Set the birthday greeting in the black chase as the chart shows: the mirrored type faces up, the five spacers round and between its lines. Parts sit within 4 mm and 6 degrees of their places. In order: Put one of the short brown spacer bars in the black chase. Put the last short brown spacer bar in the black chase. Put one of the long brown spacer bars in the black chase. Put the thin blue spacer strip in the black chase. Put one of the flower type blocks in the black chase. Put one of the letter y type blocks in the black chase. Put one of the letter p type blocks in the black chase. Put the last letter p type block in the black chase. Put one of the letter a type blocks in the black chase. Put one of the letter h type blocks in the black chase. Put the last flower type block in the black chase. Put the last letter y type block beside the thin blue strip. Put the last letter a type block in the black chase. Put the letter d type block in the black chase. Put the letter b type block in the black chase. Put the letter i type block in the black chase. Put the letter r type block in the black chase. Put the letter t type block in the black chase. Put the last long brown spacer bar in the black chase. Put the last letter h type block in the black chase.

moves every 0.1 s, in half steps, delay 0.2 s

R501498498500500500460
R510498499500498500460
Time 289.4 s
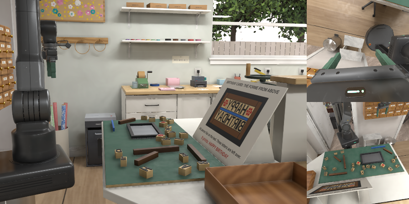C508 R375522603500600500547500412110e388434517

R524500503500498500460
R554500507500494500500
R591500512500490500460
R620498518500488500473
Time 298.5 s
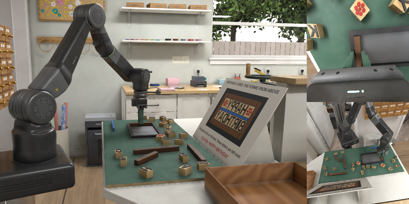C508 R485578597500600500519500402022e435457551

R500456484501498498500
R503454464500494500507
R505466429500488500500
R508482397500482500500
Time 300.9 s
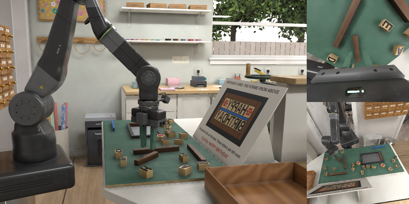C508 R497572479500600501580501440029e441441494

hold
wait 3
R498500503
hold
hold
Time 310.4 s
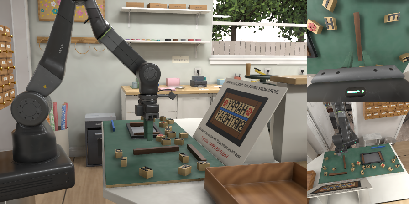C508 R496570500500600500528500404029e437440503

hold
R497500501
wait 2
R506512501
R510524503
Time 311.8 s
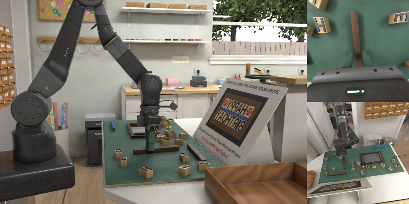C508 R498579499500600500528500404029e446444505

hold
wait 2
R500498500500500500493
hold
hold
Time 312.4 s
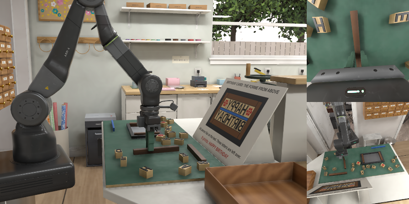C508 R498580499500600500528500404016e447444505

hold
R497482501
R497462501
R497448501501498498500
R498444508500494500500
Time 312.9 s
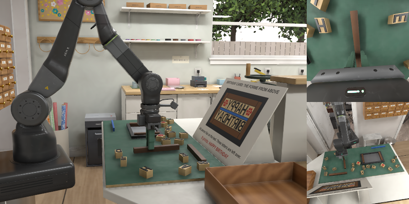C508 R498577499500600500528500404016e445444504

R499458532500482500500
R504478560500466500500
R505490589500448500500
R506496611502434501500
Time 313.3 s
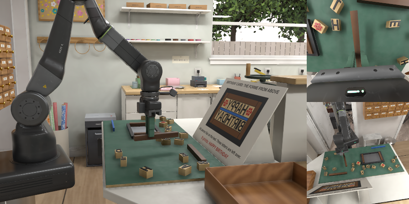C508 R498567504500600500538500407016e437440504

R506500622502428501500
R507500625500426500500
R507500625501424498500
R505502624503424499500
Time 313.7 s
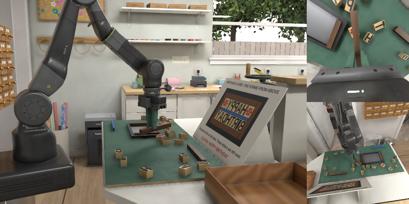C508 R499567529500600499578500437016e437441513

R505504620502428501500
R506510611502434501500
R506514592502446501500
R505514570503458499500
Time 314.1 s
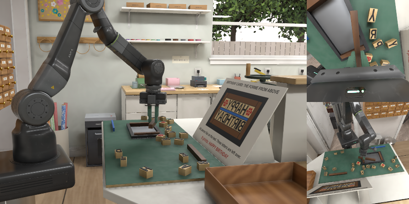C508 R501567556500600499599500489016e439445526

R502510543503472499500
R498506522501486498500
R499502506500494500500
hold
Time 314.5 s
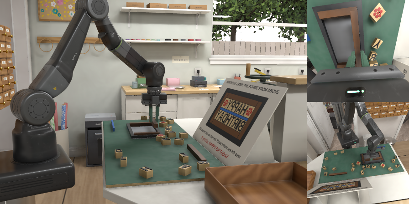C508 R502570570500600500598500517016e441450535

hold
hold
R499504497503500499500
R500508496504500500500
R500514496506500501500
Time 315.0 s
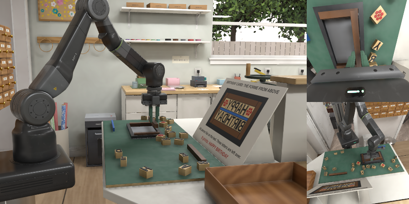C508 R502571571500600500598500519016e441451536

R500518496
R500512493503500499500
R502504489
R501504491498500499500
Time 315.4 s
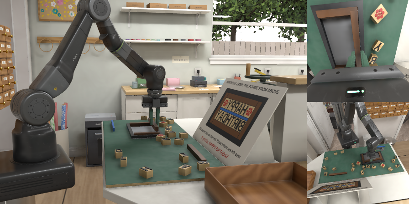C508 R502574570499600503598500519016e443452536

R501510498494500499500
R503516499
R503518499496500500500
R503512499
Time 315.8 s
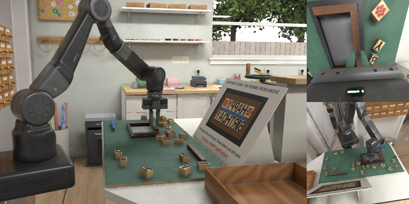C508 R502576569500600502598500519016e444452537

R503506499501500498510
R503500499501500498506
hold
hold
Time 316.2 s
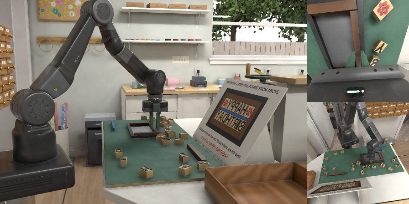C508 R502579569499600500598501519016e445454538

hold
hold
hold
hold
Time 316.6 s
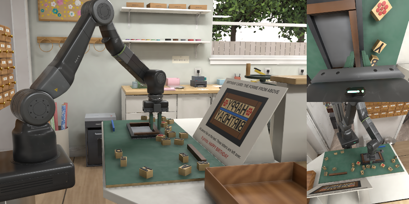C508 R503579569500600500598500519022e446454538

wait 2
R498482499
R496464500
R485450502
R472448509500500500497
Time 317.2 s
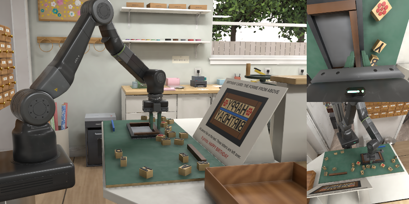C508 R503577569500600500598500519022e445453538

R441462521
R412478531
R389490538
R378498544
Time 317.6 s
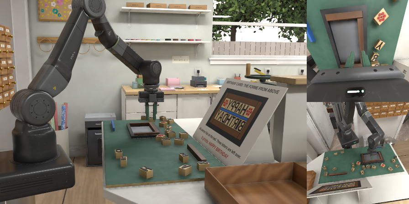C508 R496568572500600500598500519019e437448535

R381504543
R389510538502498501500
R406514532
R426514526
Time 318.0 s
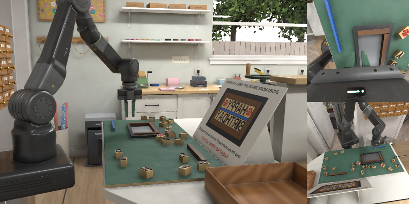C508 R470567581501600500598500519019e422443535

R453510516
R475508506
hold
R498502499
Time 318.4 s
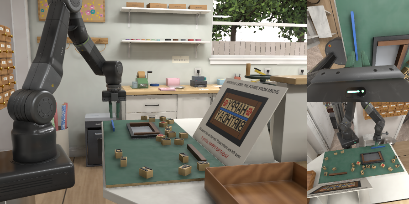C508 R454570587501600500598499519019e415442538

hold
hold
hold
hold
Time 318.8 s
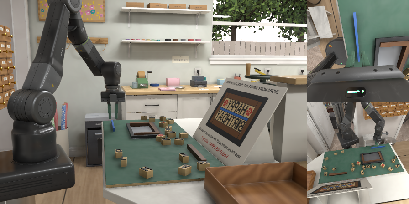C508 R452571587500600500598500519019e415443538

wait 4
R498512503
R498524508
R499526506
R498524499
R499522497
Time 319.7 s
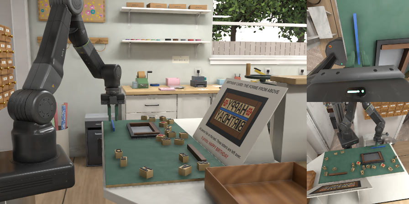C508 R452574589500600500598500520019e416444541

R499518497
R499512497
R499506497500500500481
R499502497
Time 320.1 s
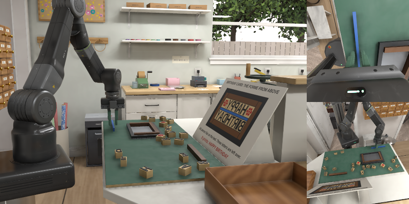C508 R452579589500600500598500520019e417447545

hold
hold
hold
hold
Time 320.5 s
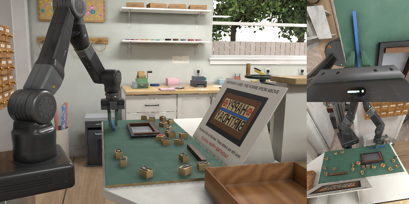C508 R452580589500600500598500520007e417447545

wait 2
R501480498
R501460498
R502446497
R506444494
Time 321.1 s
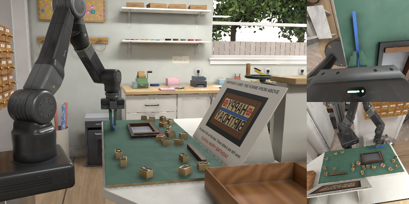C508 R452578589500600500598500520007e417446544

R527458481
R552478468
R578492456500502500500
R596498448
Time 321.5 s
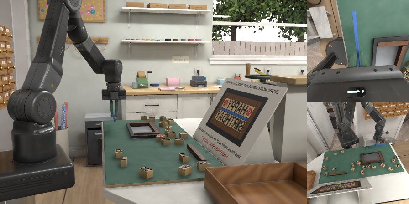C508 R455567587500600500598500520007e415442536

R599504443
R594510444
R580514452
R563514465
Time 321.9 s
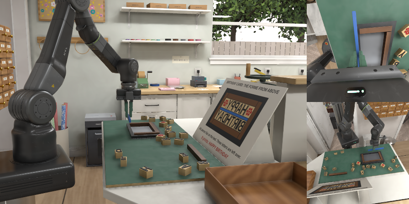C508 R475567577499600501598500519007e425443533

R539512477
R520506486
R506502494
R499502497
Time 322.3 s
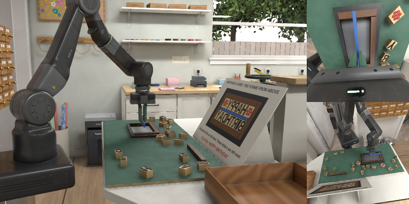C508 R490570568500600500598500519007e434446533

R498502499
hold
hold
hold
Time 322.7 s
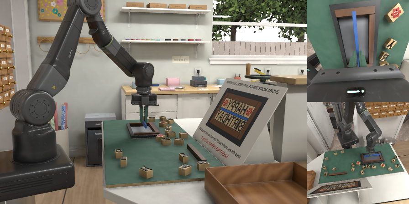C508 R490571568500600500598500519007e435446533

R497504498502500501500
R498508496504500500500
R499514497504500500500
R499518497504500500500
R500512493
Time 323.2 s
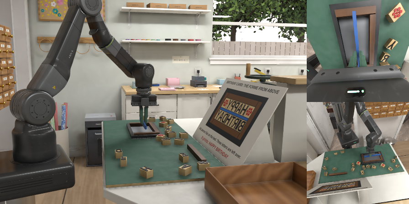C508 R490572568500600502598500519007e435447533

R500504488
R499504490498500499500
R498510496496500500500
R498518496493500500500
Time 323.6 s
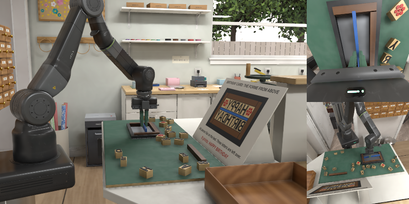C508 R490575567500600504598500519007e437447534

R499520497
R499512497498500499500
R499506497500500500510
R498502496500500500506
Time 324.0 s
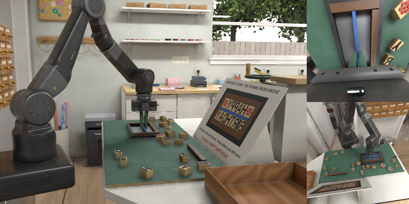C508 R490578567500600500598500519007e438449536

hold
hold
hold
hold
